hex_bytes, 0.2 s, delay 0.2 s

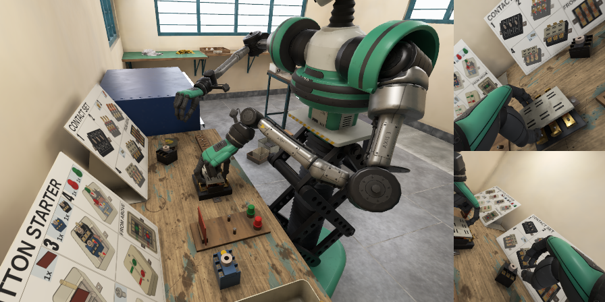R -161 353 860, -31 84 -45, -48 -54 -69, 15, tips 15 32 124, 24 62 126, 6 61 125, -10 40 66, -21 40 59. L -34 442 599, -3 100 3, 95 2 31, 51, tips 15 -13 124, 24 -79 126, 7 -79 125, -10 -42 56, -22 -42 51. Base. Camera 504, 1 50 86, 100 -2 0

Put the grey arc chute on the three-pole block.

800800800800800800D8B8008008008008008008008008008008008008008008008028008357DB8027E39EB800800800800800800800800800800800800800800800800800800
